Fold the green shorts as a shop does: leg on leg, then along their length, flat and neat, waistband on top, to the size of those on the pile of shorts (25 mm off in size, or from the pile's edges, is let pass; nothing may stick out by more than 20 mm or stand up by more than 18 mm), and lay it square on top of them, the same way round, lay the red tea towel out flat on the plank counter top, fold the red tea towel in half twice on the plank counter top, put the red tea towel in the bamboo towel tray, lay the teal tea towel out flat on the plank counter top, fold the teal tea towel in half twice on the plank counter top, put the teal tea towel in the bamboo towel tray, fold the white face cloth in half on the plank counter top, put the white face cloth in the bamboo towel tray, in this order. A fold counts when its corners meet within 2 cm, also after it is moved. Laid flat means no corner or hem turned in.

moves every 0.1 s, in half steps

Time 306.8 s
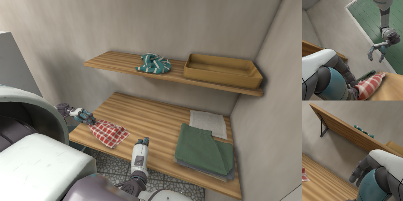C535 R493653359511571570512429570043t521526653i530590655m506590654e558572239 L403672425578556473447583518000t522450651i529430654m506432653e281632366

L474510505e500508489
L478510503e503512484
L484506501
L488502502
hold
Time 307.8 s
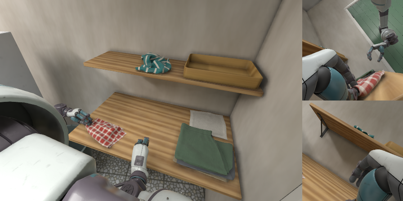C535 R493652359511570570511429569043t521526653i530590655m506590654e558572239 L398673426578556473447583518000t522450651i529430654m506432653e280633364

R497494499508498499500 L518474498501500502500
R496492499510498499500i500501500 L523468498501500504500
R494488500512496498500t500499500m500501500 L527460499501500504500
R492486501514496497500t500499500 L531456498501500504500
R490486501513496500500 L535454496501500504500e495486517
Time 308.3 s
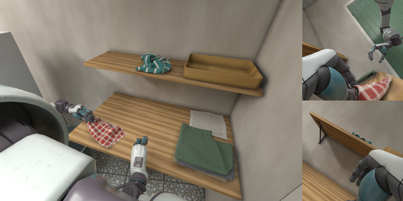C535 R492649359510563577508422563045t521525653i530591655m505591655e557574238 L404665425576559473445581519000t522450651i529430654m506432653e280631366

R488486502511496500500t500499500i500501500m500501500 L535452496501500504500e496484518
R486484503510494499500t500499500 L535454496501500504500e498486518
R486484503510494499500t500498500i500501500m500501500 L535456496501500504500e501488516
R485484505510496499500 L535456496501500504500e504490518
R483482506510496499500i500501500m500501500 L537456496501500504500e504490518
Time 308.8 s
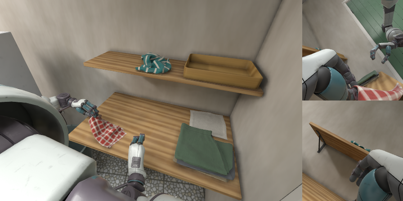C535 R488645360507556583505417555048t521524653i530592655m505592655e557576238 L413653424574562474441578520000t522450651i529430654m506432653e280628371

R483482506509496501500 L536456494501500504500e505490520
R483480506509494501500t500499500i500501500m500501500 L536456494503500503500e505488520
R479480507510494499500 L537454496503498503500e507488521
R477482508510494499500t500499500i500501500m500501500 L537458496501498504500e510488522
R477482508511496500500 L537458496501500504500e510488524
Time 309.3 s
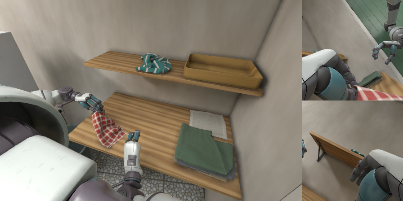C535 R483640362504549587502413549050t521523653i530593655m505593655e556579239 L421643423572565475438576521000t522450651i529430654m506432653e281624376

R478480510509496501500t500499500i500501500 L537458496501500504500e513488525
R476480510508496499500 L536456494e514488527
R474480511508494499500t501499500i500501500m500501500 L536456494501500502500
R472480510509494501500 L536456494501500502500
R470478512509496501500t500499500e495524510 L537456496501500502500
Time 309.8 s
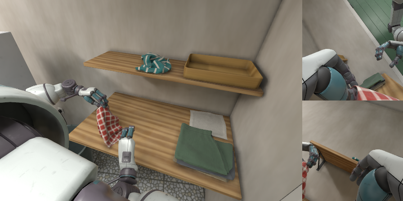C535 R476634365500541591501409541053t521522653i530595655m505595655e554585239 L432631422569568476436574522000t522450651i529430654m506432653e285621383

R469480513508496499500 L539458495501500502500
R465480516508496499500t500499500i500501500m500501500 L539458495501500502500
R464482517508496499500 L539460495501500502500
R462480518509496501500t500499500 L537458496503500503500
R465480516507496502500 L532460495e516480528
